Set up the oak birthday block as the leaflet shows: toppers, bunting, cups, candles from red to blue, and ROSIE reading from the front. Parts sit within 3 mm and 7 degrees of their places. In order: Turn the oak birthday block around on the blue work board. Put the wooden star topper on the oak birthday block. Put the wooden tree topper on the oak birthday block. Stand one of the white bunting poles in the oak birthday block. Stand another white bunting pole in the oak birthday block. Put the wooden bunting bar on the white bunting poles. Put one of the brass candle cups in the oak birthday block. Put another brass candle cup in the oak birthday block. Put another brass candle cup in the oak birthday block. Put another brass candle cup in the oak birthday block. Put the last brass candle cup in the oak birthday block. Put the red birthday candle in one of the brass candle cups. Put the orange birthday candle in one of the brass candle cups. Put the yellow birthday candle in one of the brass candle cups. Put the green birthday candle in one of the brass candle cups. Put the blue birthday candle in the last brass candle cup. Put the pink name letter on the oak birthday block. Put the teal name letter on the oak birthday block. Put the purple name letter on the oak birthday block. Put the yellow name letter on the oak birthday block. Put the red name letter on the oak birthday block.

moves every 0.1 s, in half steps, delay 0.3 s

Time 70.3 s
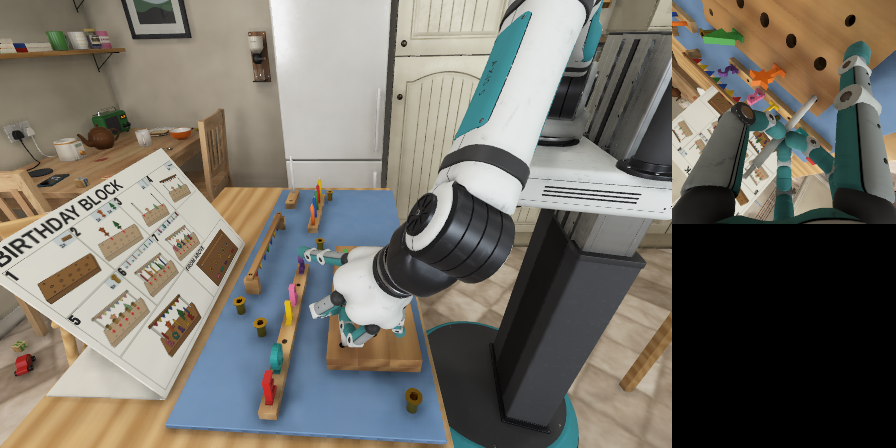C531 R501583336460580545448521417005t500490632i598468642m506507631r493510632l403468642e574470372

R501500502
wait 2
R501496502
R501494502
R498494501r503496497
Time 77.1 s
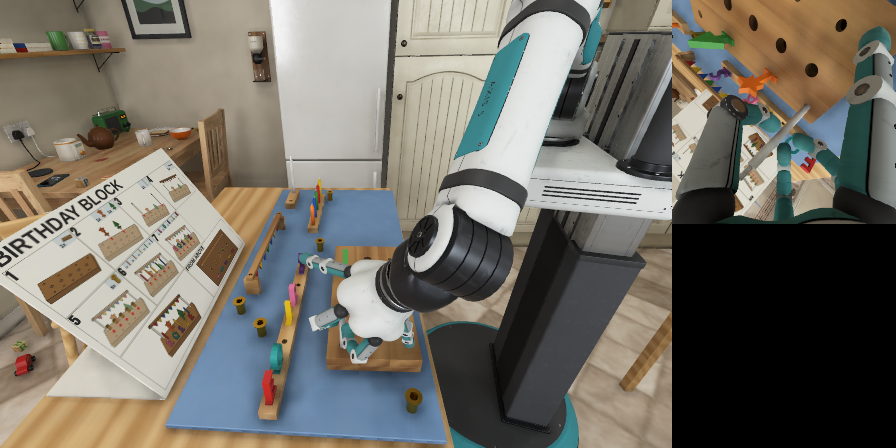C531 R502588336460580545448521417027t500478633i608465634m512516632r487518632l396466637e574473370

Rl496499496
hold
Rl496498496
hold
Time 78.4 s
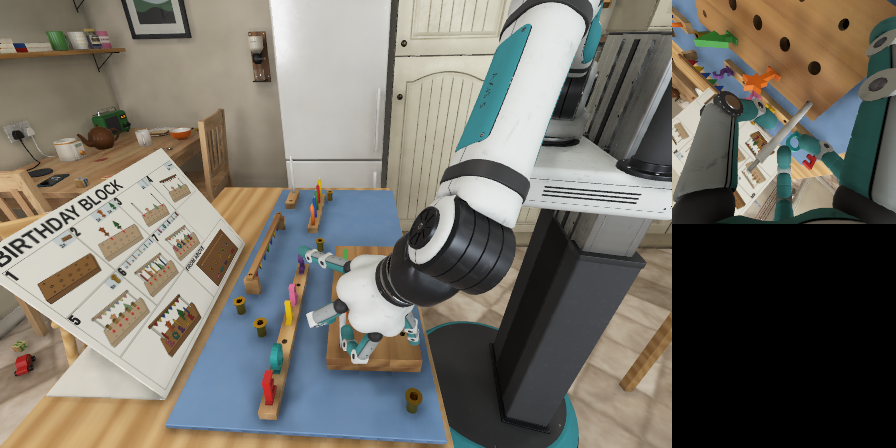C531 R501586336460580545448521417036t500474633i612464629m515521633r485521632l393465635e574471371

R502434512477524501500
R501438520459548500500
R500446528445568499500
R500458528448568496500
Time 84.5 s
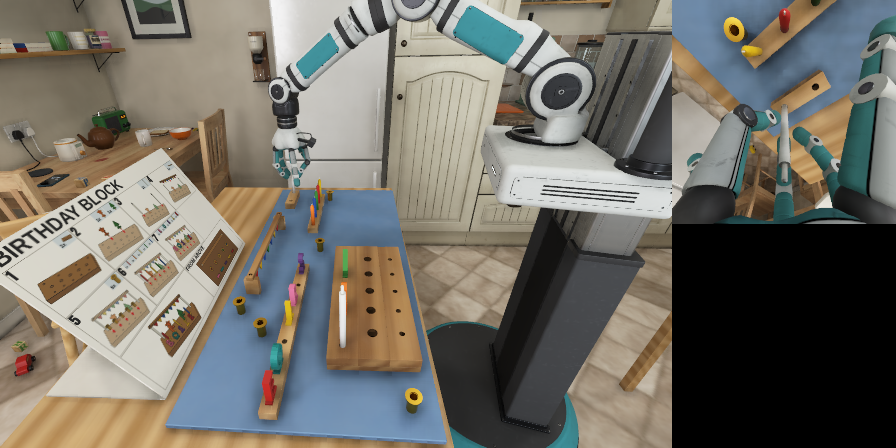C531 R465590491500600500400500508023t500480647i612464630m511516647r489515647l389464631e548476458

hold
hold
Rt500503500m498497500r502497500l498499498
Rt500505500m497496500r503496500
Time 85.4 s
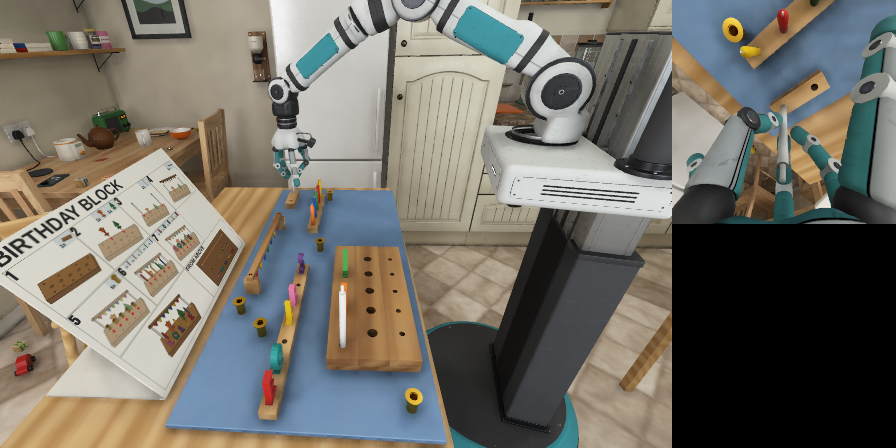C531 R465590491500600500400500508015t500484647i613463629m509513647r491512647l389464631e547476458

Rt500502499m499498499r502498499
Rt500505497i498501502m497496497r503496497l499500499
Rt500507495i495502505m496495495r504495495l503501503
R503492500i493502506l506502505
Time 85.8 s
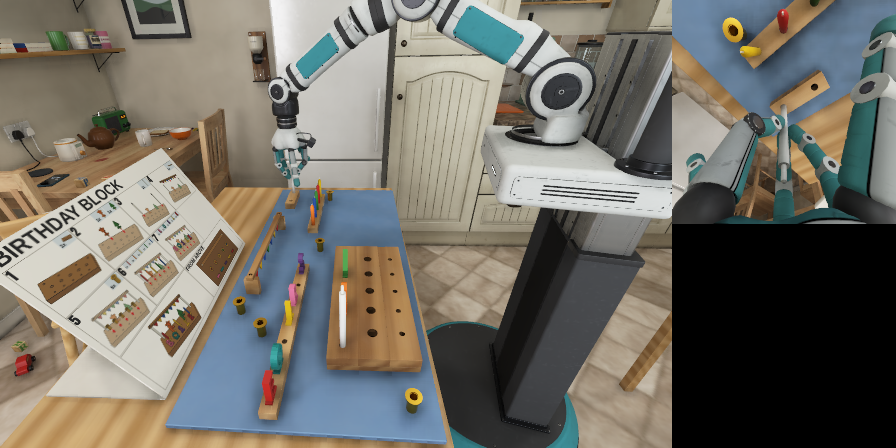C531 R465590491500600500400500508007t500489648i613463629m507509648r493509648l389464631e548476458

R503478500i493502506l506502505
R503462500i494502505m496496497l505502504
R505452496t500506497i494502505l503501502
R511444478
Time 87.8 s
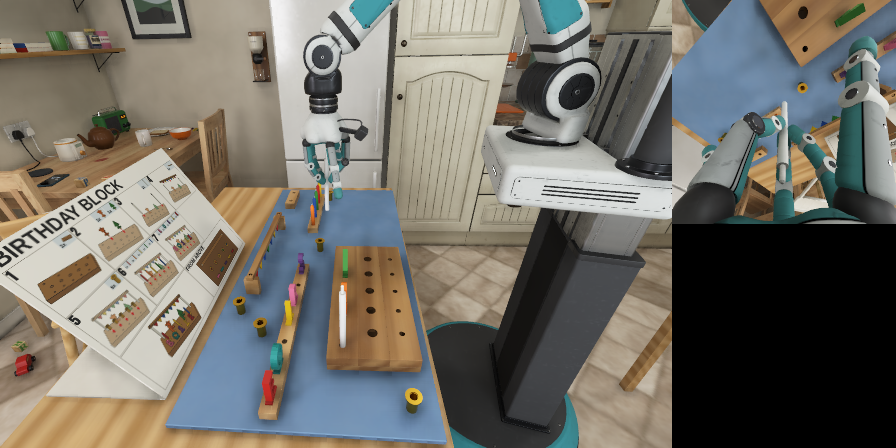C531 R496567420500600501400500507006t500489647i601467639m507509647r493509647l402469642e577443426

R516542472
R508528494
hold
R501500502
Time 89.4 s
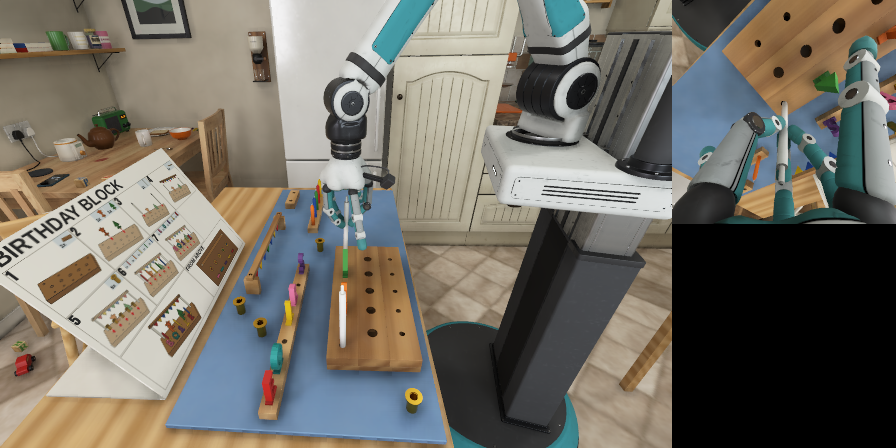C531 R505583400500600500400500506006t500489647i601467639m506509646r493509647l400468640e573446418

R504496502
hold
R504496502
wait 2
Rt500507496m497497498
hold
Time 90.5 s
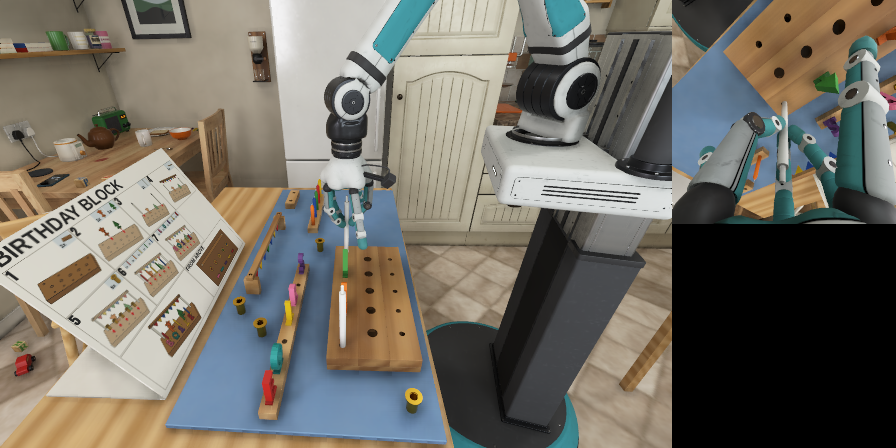C531 R505583400500600500400500506006t500489646i601467639m507509646r493509647l400468640e574446418

R504498505
R505498503
hold
R504500502
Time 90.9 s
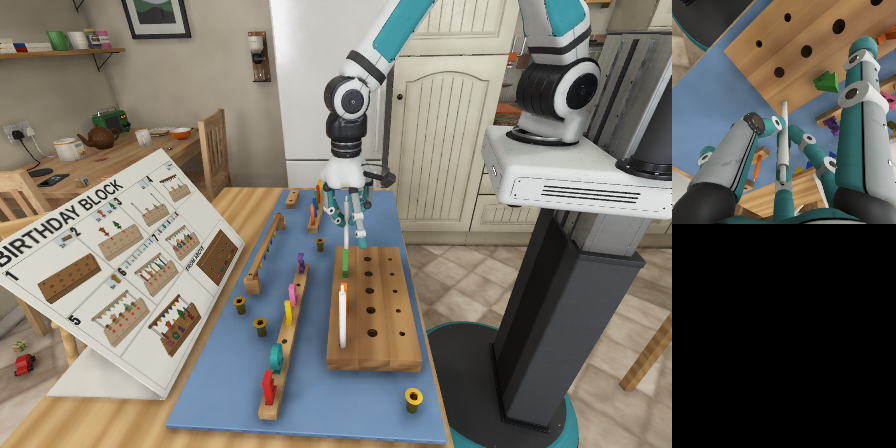C531 R505582401500600500400500506006t500489646i601467639m507509646r493509647l400468640e574445418

R503502503
R501504502
R503504500
hold
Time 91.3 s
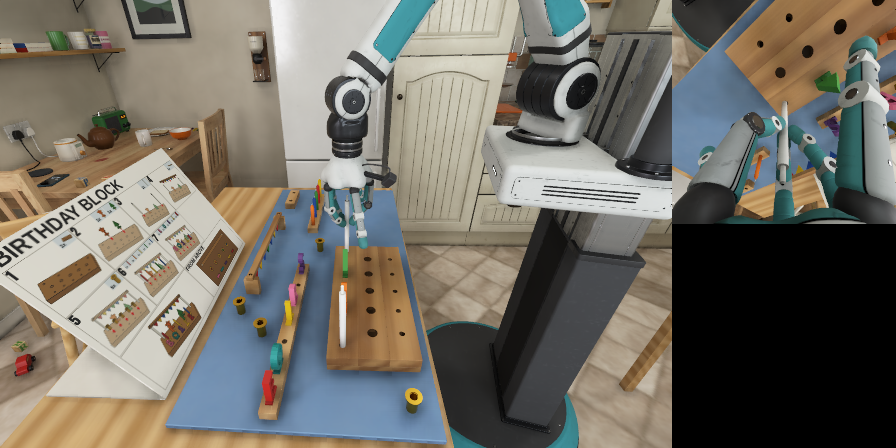C531 R506583401500600500400500506006t500489646i601467639m507509646r493509647l400468640e574445418

hold
hold
R503498503
R501494502
R503494500
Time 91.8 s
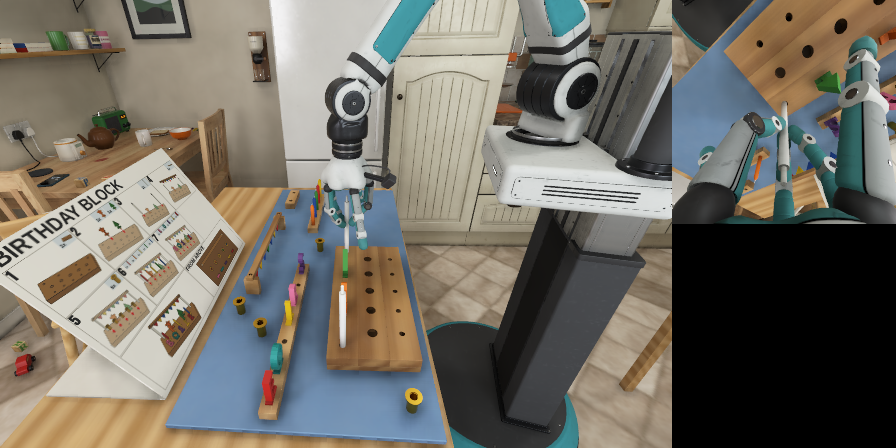C531 R506583401500600500400500506006t500490646i601467639m507509646r493509647l400468640e573446418

R502494499
hold
hold
hold
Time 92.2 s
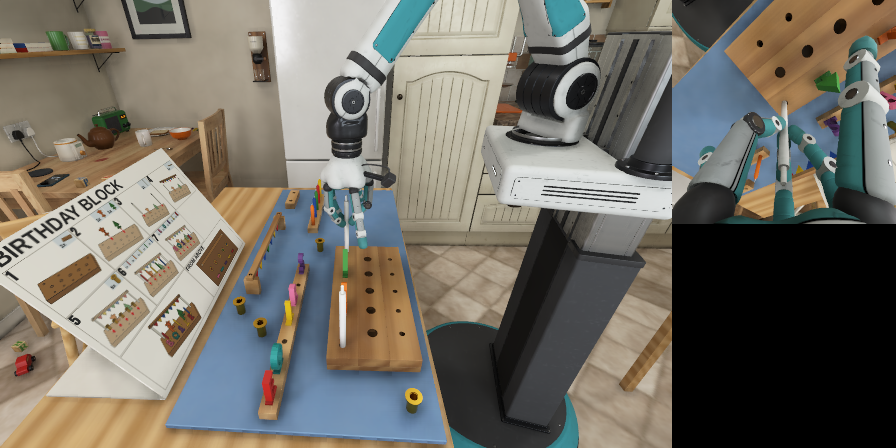C531 R506582401500600500400500506006t500490646i601467639m507509647r493509647l400468640e574445418

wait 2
R501498502
hold
R501500502
hold
R503500500
R503500500
R503502500
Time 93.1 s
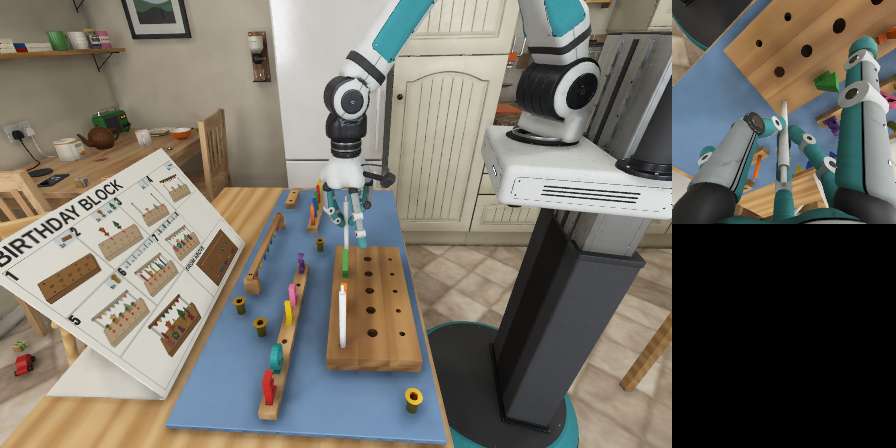C531 R505583401500600500400500506006t500490646i601467639m507509647r493509647l400468640e574446418

R501504502
Rr505495496
hold
hold
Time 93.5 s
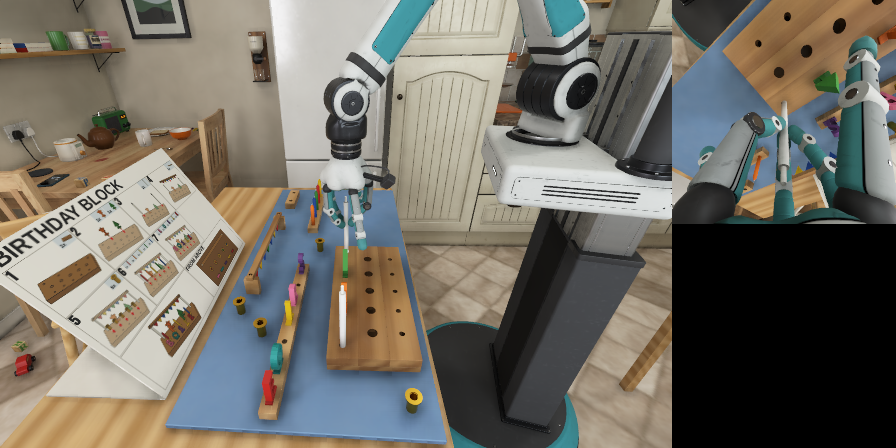C531 R505583400500600500400500506006t500490646i601467639m507509647r493509647l400468640e573446418

R504504502
R503508500
R503510500
R501510502
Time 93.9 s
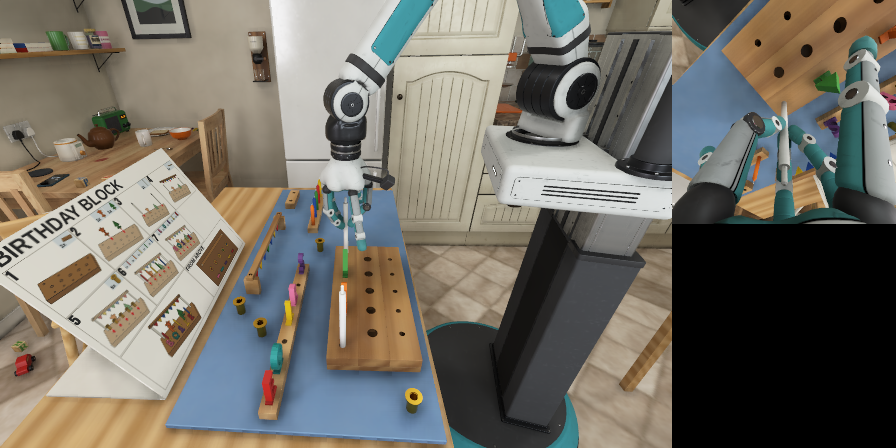C531 R505584400500600500400500506006t500490646i601467639m507509647r494509647l400468640e573446418

R501508502
R503506500
hold
hold
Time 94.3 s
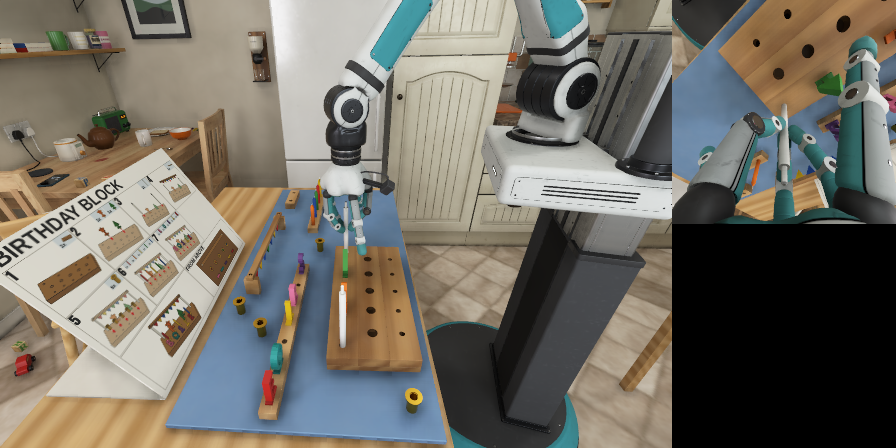C531 R505586400500600500400500506006t500490646i601467639m507509647r494509647l400468640e571447417

Rm497496498r503495497
hold
R501500502t500505498m498497499r503496498
Rt500502499m499499499r501499499
Rt500499500m500500499r500500499l499500500
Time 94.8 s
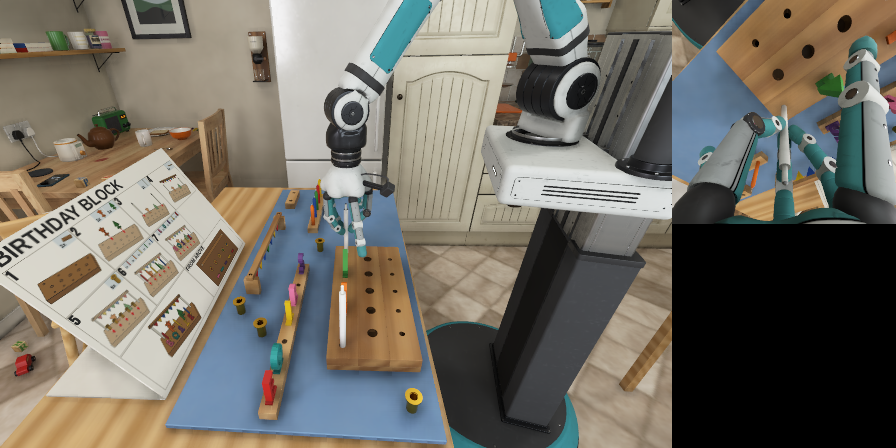C531 R505587400500600500400500506006t500490646i601467639m507509647r494509647l400468640e571448417

Rm500501500r500501500
Rt500499500m501501500r500501500
Rm501501500r500501500
R504496502t500497500m502503500r498503500l501500501
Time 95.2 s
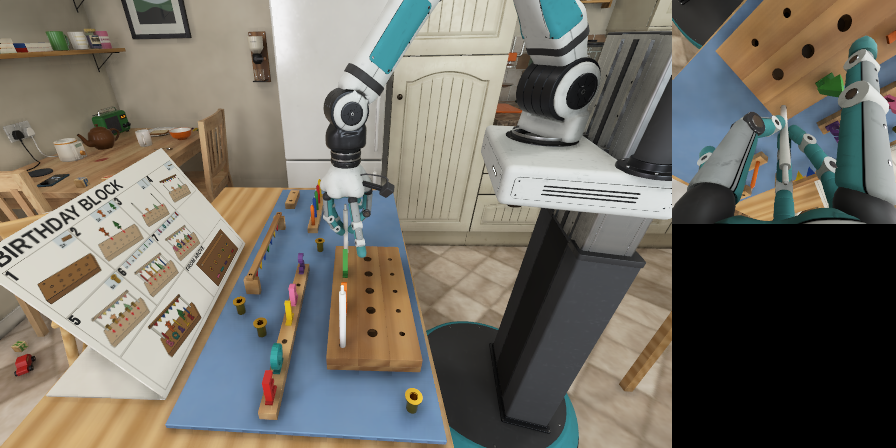C531 R505587400500600500400500506008t500488647i601467639m507510647r493510647l401468640e570448417

R504494502t500493500i504499497m503505500r496505500l496498497
R501488502t500490500i506498495m505507500r494507500l492497494
R501480504i508497493l491497492
R498470510i507498494m503504500l493498494
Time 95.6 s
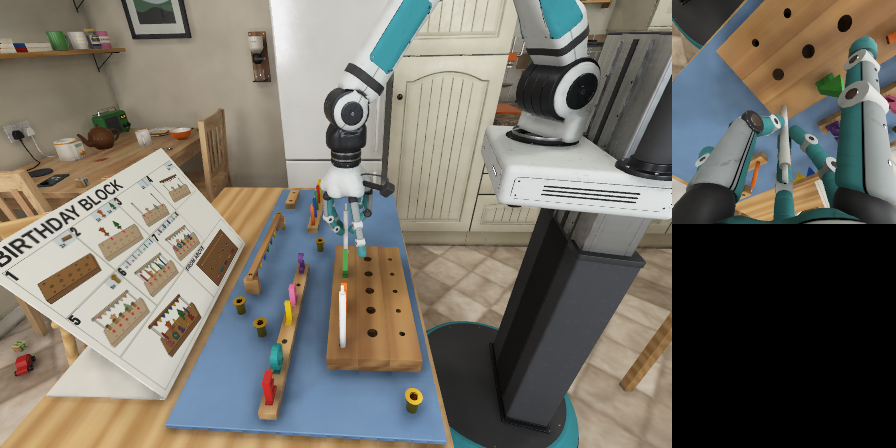C531 R505587400500600500400500506013t500487647i601467639m509512647r492512647l400468640e571448417

R485464525i507498494l493498494
R465466542i507498494l493498494
R433482545i507498494l493498494
R405500536499502498500i504499496l497499497
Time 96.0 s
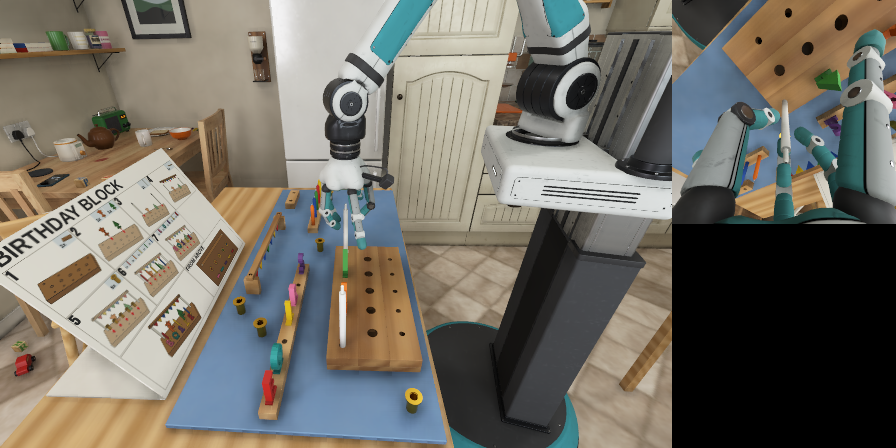C531 R504582402500600500400500506029t500478647i606466636m513518647r487518647l394466635e573446418

R387522523i503499497
R380536511l499499499
R385548499501502502500i504499496l498499498
R394552494i503499497
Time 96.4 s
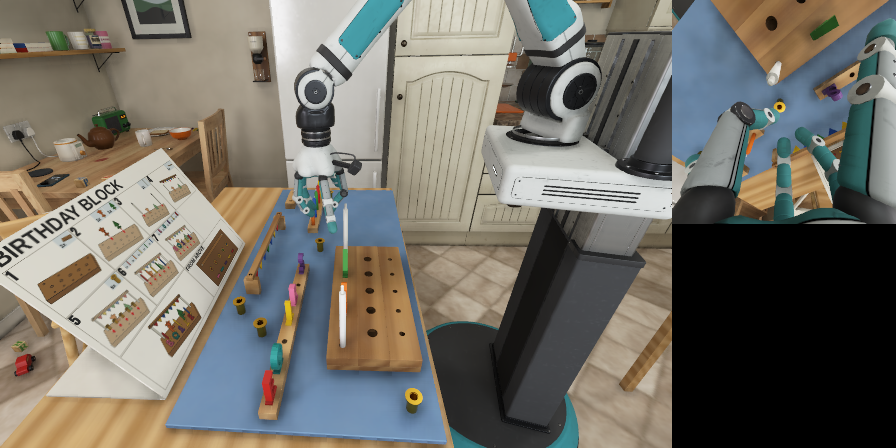C531 R487580410501600499400501507029t500477647i611464631m513518647r487518647l388464630e566450421

R420550493
R444544494
R472536497
R493530498
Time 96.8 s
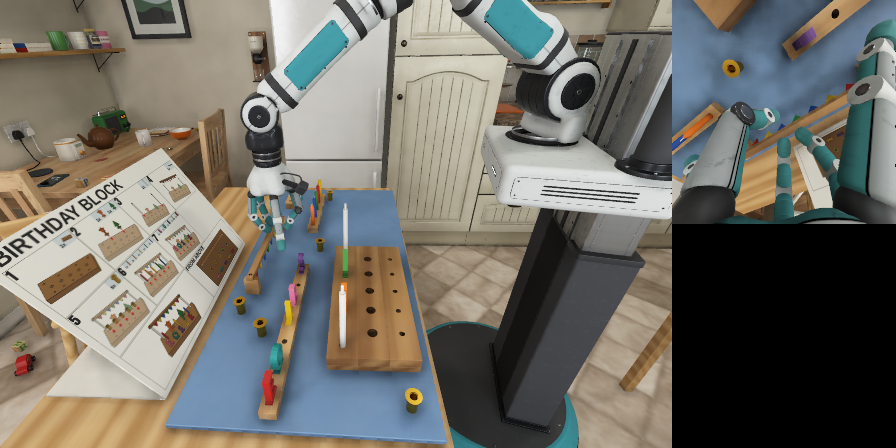C531 R463591410501600500400501508030t500477647i611464631m513518647r486518647l387463629e548468420

R503516500
R503504500
hold
hold
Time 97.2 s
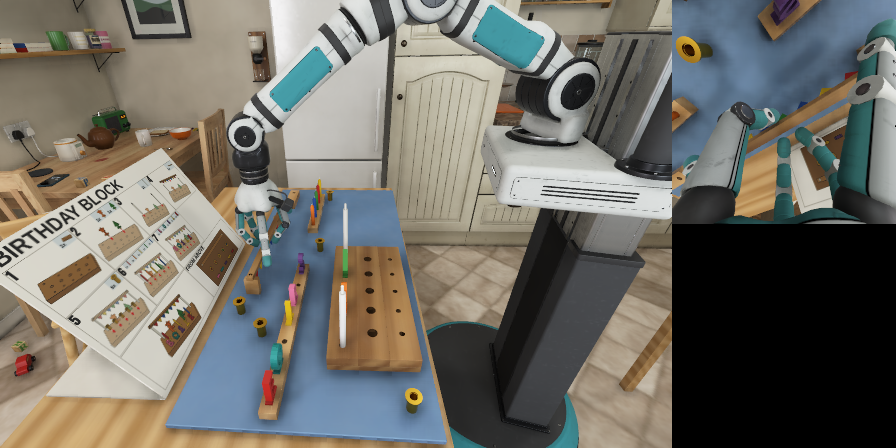C531 R457599409501600500400501508030t500477647i611464631m513518647r486518647l387463629e541479420

Rt500502500i501499498m499498500r501498500
Rt500505500m497496500r503496500
Rt500505500m497496500r503496500
Rt500505500m497495500r504495500
Rt500505500m496495500r504495500
Rt500505500i504499496m496495500r504495500
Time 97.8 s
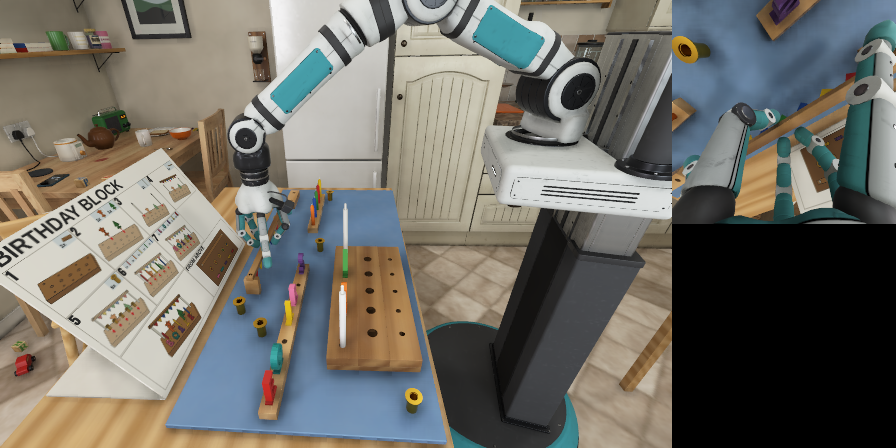C531 R457599409500600500400500508026t500479647i610464632m513517647r487517647l387463629e541479419

Rt500505500m496495500r504495500
Rt500503498m498497498r502497498l501500500
Rt500506496i502499498m497495496r503495496l502501502
Rt500509494i499501501m496493494r504493494l505502505
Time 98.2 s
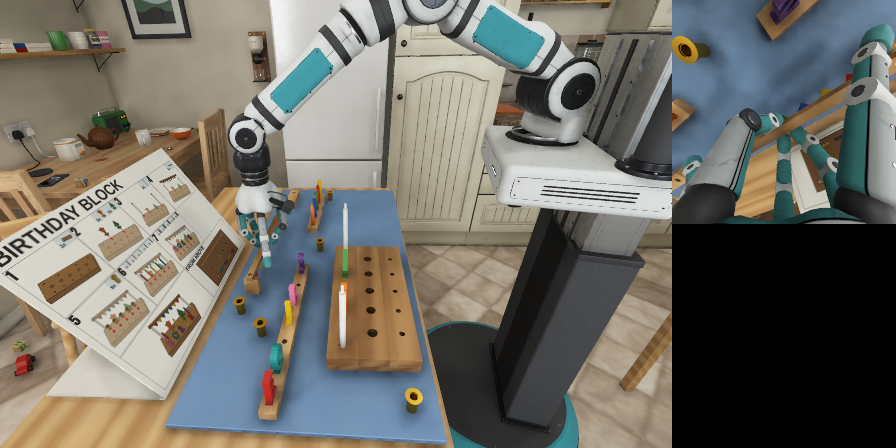C531 R457599409500600500400500508015t500485647i609464633m509512648r491512648l387463629e541479419

R504496502i496502504l506502505
R504484502i495502504m497494496l507502506
R503468500i495501504r503494497l507502505
R512450493i496501503l506502505
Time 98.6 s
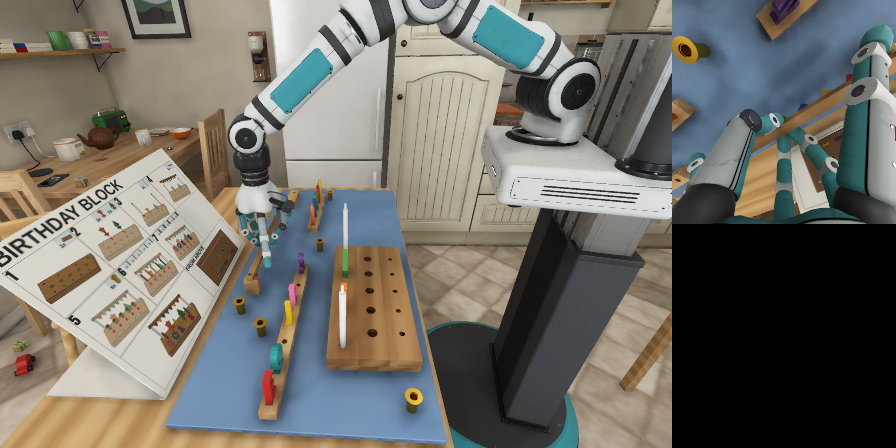C531 R457599409500600500400500508012t500485647i608465634m508511647r493511647l390465632e541479420

R523436481t500509495i496501503r502493497l505502503
R543426465i498501501m498493497r502493496l505502503
R559422449
R573426438l505501503
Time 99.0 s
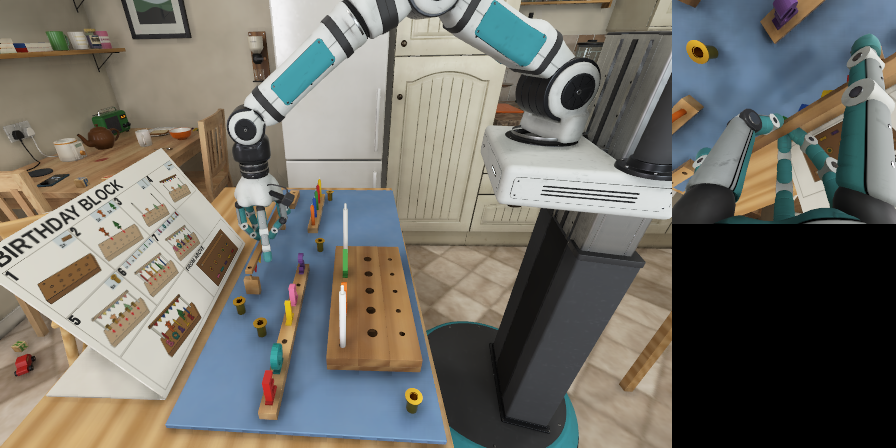C531 R458593408500600500400500508012t500486647i602467638m508511646r493511647l398467639e543475419

R581434431
R584442426500498500500l504501502
R586450425
R589458422
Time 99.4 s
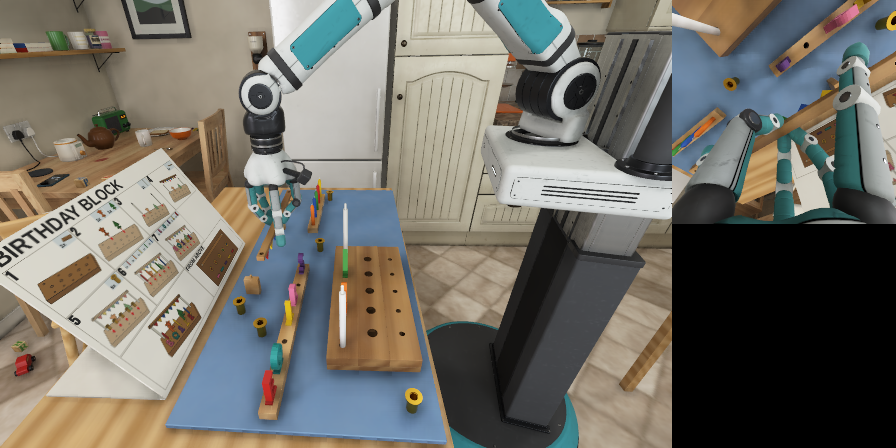C531 R470577398500600500400500508012t500486647i596469642m508511647r492511646l404469642e555461416

R590468424500500497500l502501501
R581484431
R565500444
R542512466
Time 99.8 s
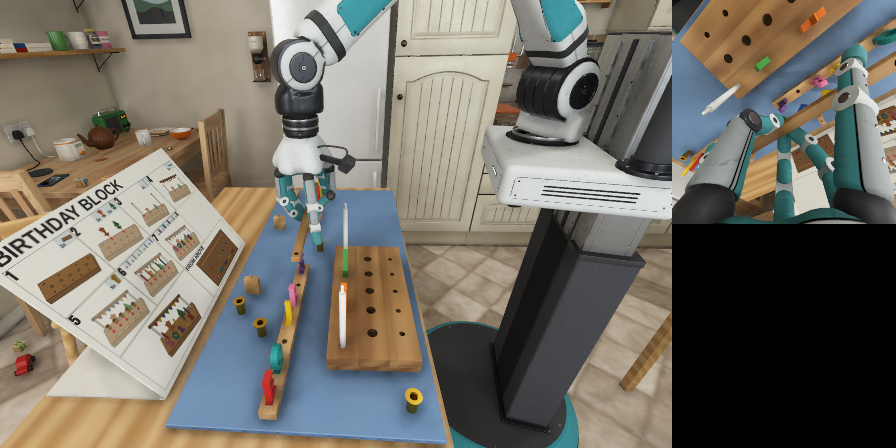C531 R488567381499600500400499507012t500486647i595469643m508511647r492511646l408470644e570449411

R521520485m499493496r501493497l502501501
R507514496
hold
hold
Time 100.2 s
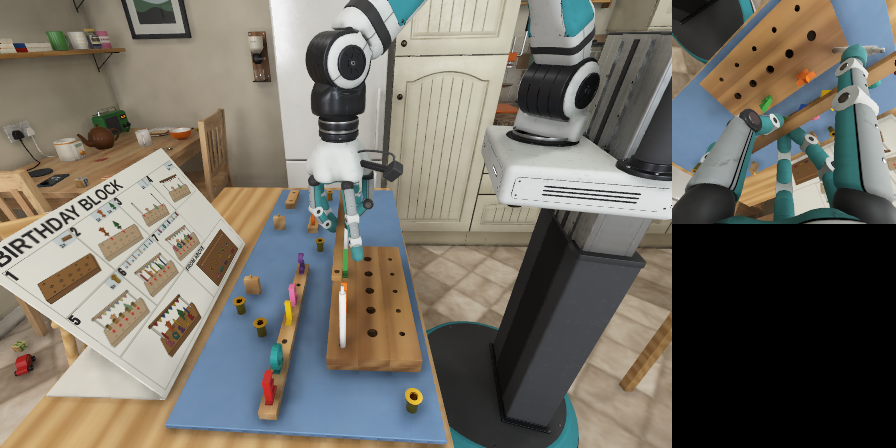C531 R502566369500600501400500507012t500486647i595469643m508511647r492511646l409471645e577446407

hold
hold
R503498500501498502500
R504500499503498500500
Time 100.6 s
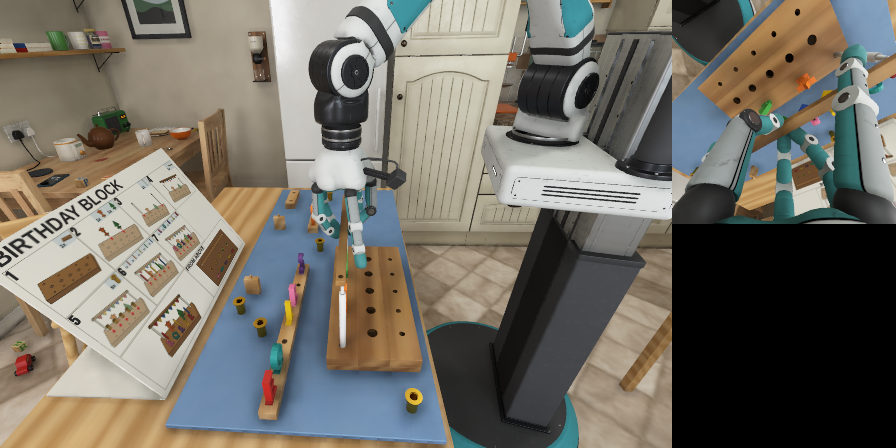C531 R502568368500600501400500507012t500486647i595469643m508511646r492511646l411471645e576446407

R504502499
R503502500
R501502502
R503504503
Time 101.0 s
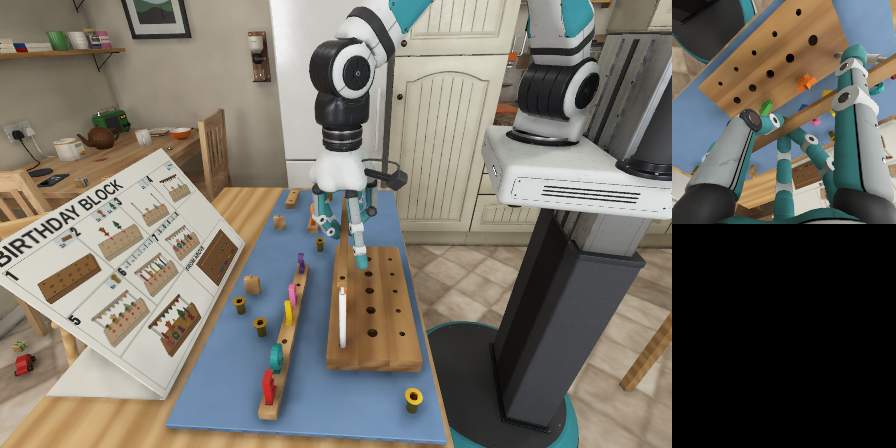C531 R503569368500600502400500506012t500486647i595469643m508511646r492511646l411471645e576447406

R504506502m500493498r500492497
R503508500
R503510500
R503508503
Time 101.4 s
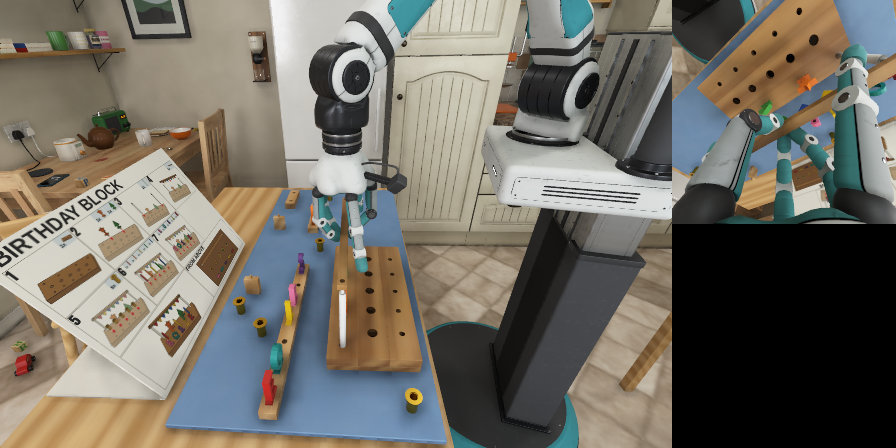C531 R503570368500600502400500506012t500486647i595469643m508511646r492511646l411471645e575447406

R503508503
R504506502
R503502500
hold
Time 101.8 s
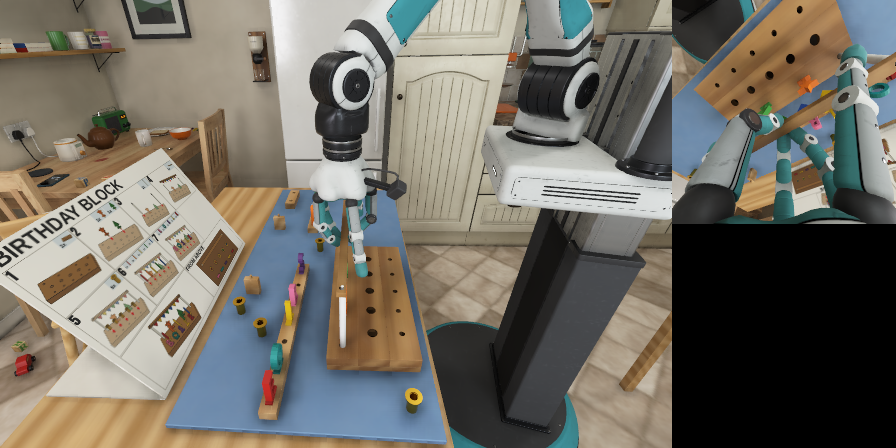C531 R503572368500600502400500506012t500486647i595469643m508511647r492511647l411471645e575448406

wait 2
Rt500506497i503499498m501496499r499496499
Rt500487504i501500499m513512505r488512505l501500500
Rt500460508i495501502m525531508r475533508l503501501
Rt500440504i496501501m537552502r465549504l503501501
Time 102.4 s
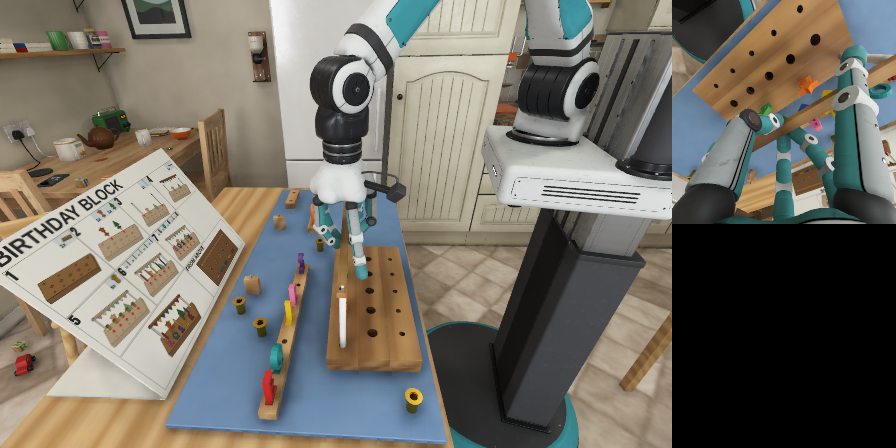C531 R503573368500600502400500506012t500486647i595469643m508511647r492511647l411471645e574448405

Rt500447499i494502502m530546498r467549497
Rt500462493i498501500m520530495r478533493
Rt500480494i500500499m512518494r488519493
Ri503499497
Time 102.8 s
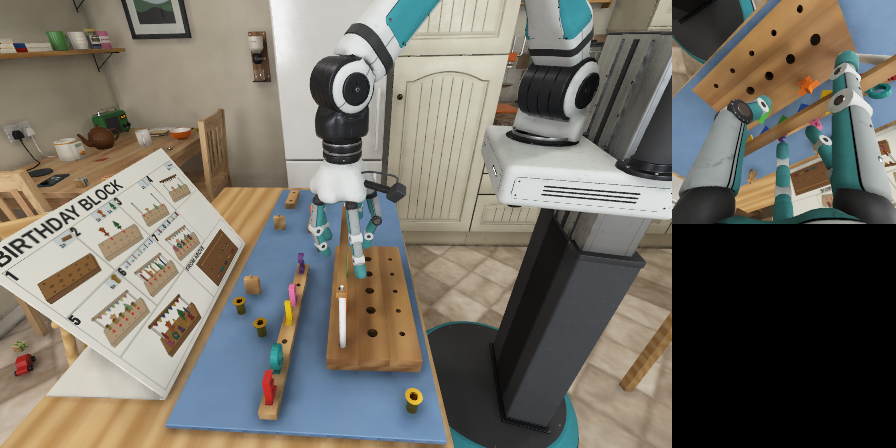C531 R503573368500600502400500506082t500450654i588471647m530537655r470538655l413472646e574448405

Rt500495498i504499496m504506497r497504498
Rt500498499i504499496
R501494502t500508499i500500497m499499499r501498499l504501500
R499484498500498500500t500513500i496501498m496495500r504494500l507502501
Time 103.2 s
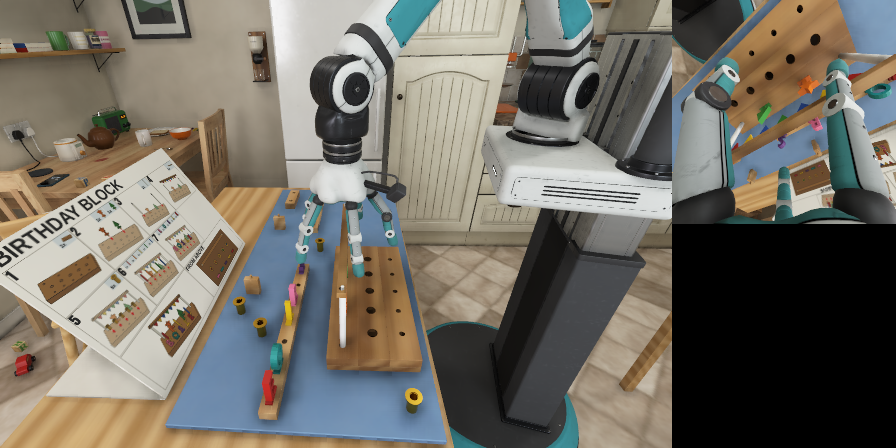C531 R503573368500600502400500506158t500412647i582474650m551570648r448571648l414472646e574448405

R493476495499488498500t500512500i492502499m494492500r506492500l510503500
R489476493497472500500t500509500i491503500m494492500r506492500l510503500
R486480493496452498500t500506500i490503500m494492500r506492500l510503500
R486484493493434498500t500504500i490503500m494492500r506491500l510503500
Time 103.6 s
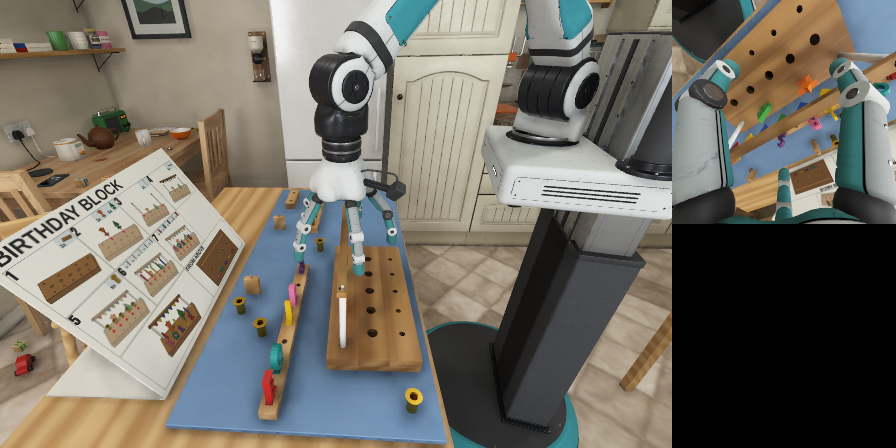C531 R502572367500600502400500506154t500418647i582474647m551570647r449570647l418473647e574448405

R485486491490424498500t500504500i490503500m494492500r506491500l510503500
R485488491490420498500t500504500i490503500m494492500r506491500l510503500
R485490494489418499500t500506500i490504500m494492500r506492500l510503500
R485494494488418502500t500507500i490504500m494492500r507491500l510504500
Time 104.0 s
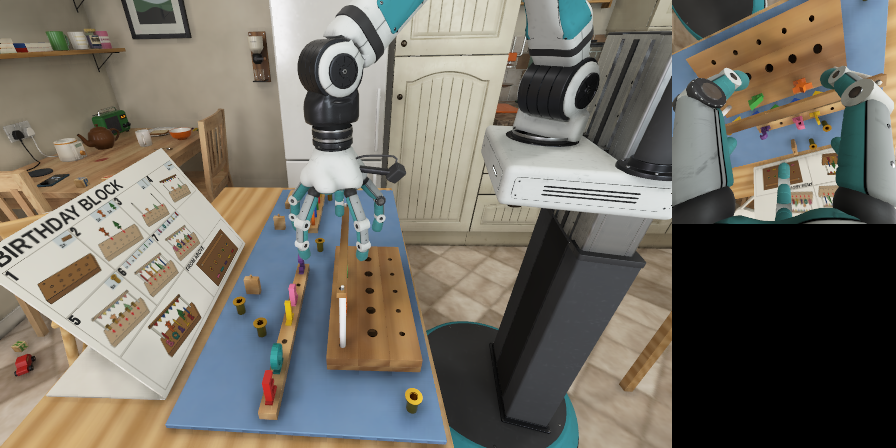C531 R499568365502600499404501472131t500427647i570477647m543560647r457559647l430477647e574448406

R485496494488418502500t500508500i489504500m494491500r507491500l511504500
R486496493488418502500t500508500i489503500m494491500r507491500l511504500
R485500494488418505500t500508500i489503500m493491500r507491500l511503500
R483504496487418506500t500508500i489503500m493491500r507491500l511503500
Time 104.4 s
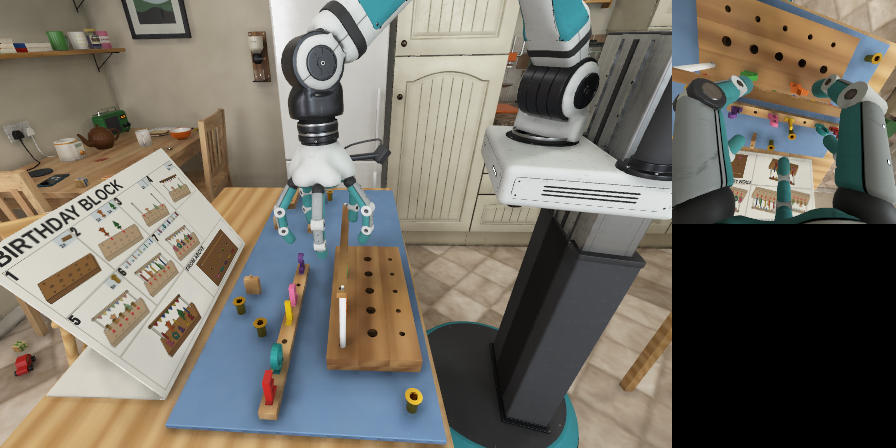C531 R495566363505600493438498422110t500434647i558481647m536550647r464549647l442481647e571450406

R482506494485420507500t500508500i489504500m493490500r507490500l511504500
R478512492484420508500t500509500i488504500m493490500r507490500l512504500
R474516490485430507500t500511500i488504500m493490500r507490500l512504500
R472524492489444506500t500511499i488504499m493490499r507490499l512504499
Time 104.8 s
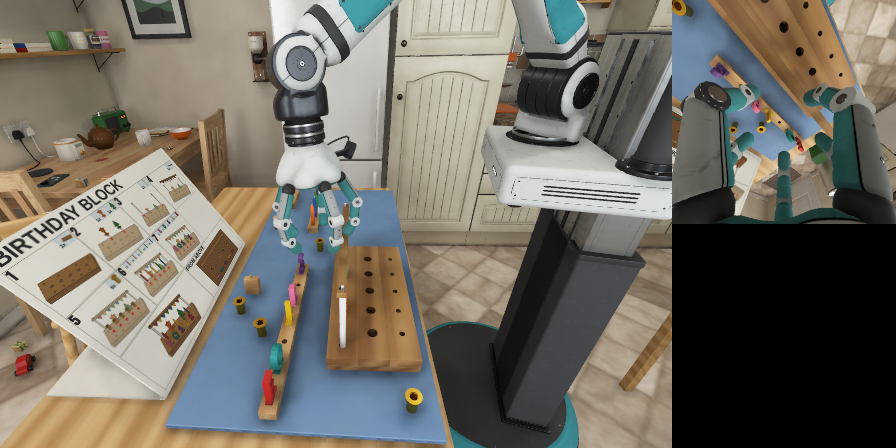C531 R491566362509599488495489401086t500444647i545485647m529540647r472539647l455485647e567453406

R466536487492464506500t500511499i489504499m493490499r507490499l511504499
R455552480495484504500t500511500i494502500m496495500r504495500l506502500
R444566476t500511500i495501500m497496500r503496500l505501500
R438576471t500511500i497501500m497497500l503501500
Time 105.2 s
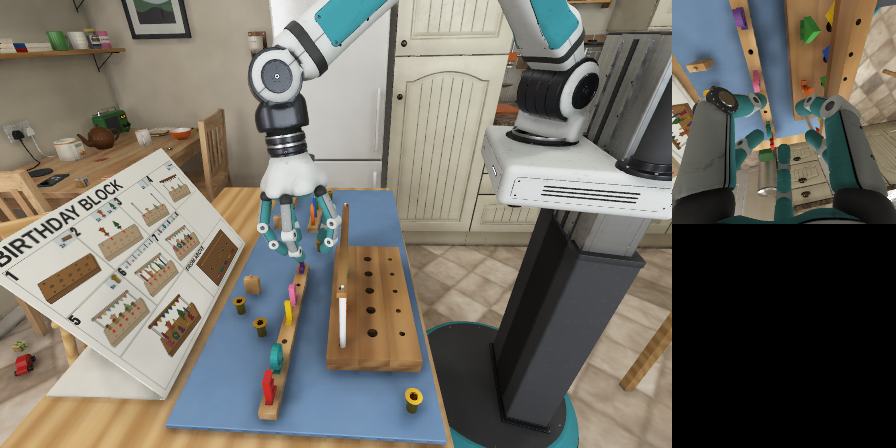C531 R486570359512598483546480413059t500456647i532490647m520528647r480527647l468490647e560459405

R440574471t500503499i495502498m497495498r503495498l505501498
R450566474t500511494i481506490m488483490r512484490l519506490
R465550479500500503500t500502500i500500501m500499500r500499500l500500501
R483532488t500501502i504499502m502503502r497504502l496499502
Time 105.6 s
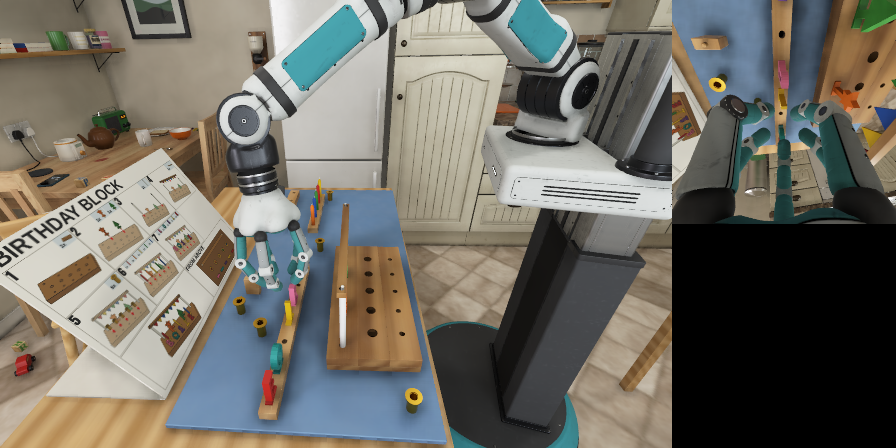C531 R473585354512598482552479418039t500470646i524492647m516522647r485521647l476492647e549475400

R493516495t500498504r494508505
Rt500502499i497501498m498498499r502498499l503501498
R501500502t500502500i502499501m501502501r499502501l498499501
Rt500501500
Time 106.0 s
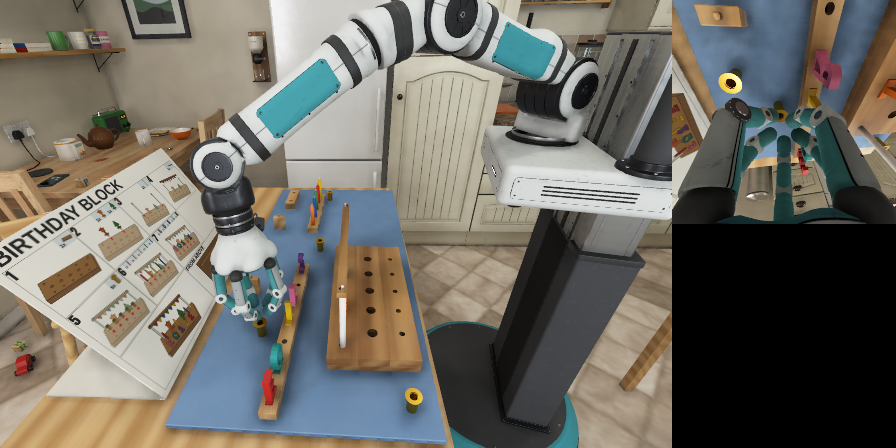C531 R465597349512598483553479418027t500475645i519494645m512516645r489516644l481494645e542490397

hold
hold
hold
R503496503
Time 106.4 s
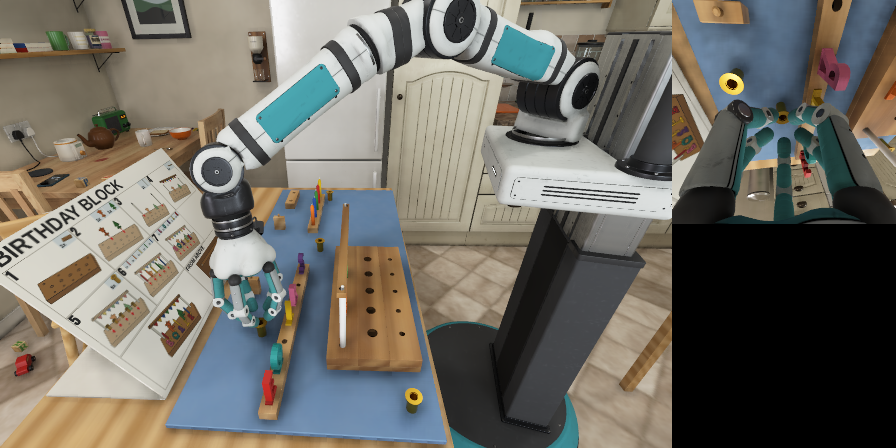C531 R464598349511598483553479418030t500476646i521493646m513518646r487518646l479493646e542491396

hold
R504496502
hold
hold
R504500499
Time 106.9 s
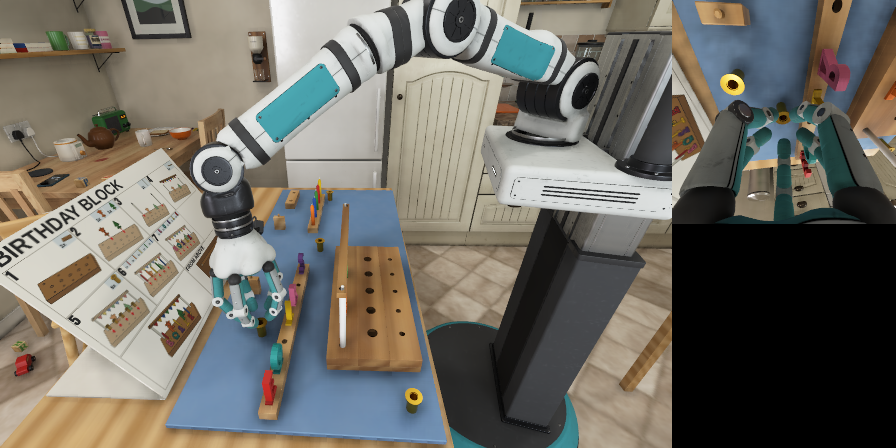C531 R464597349511598482553479418033t500476646i523492647m514520647r486520647l477492647e542491396

R504504499
R504512499
R504516502
R504518502
R501518502
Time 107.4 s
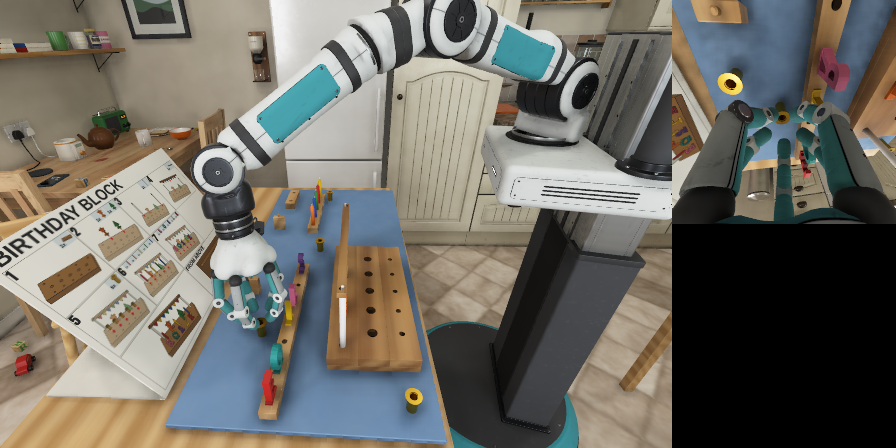C531 R465598349511598483553479418033t500476646i523492647m514520647r486520647l477492647e542491396

R501518502
R503516500
R503512500
R503506500
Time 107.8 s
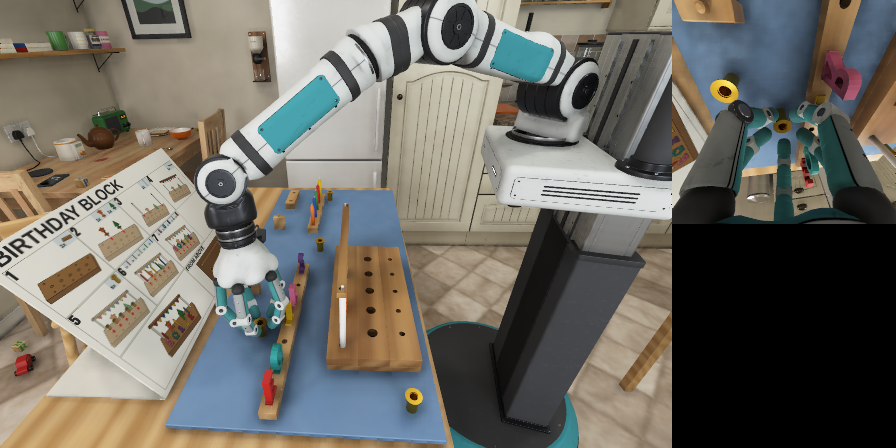C531 R465602349511598483553479418033t500476646i523492647m514520647r486520647l477492647e541494396

R503502503
hold
hold
hold
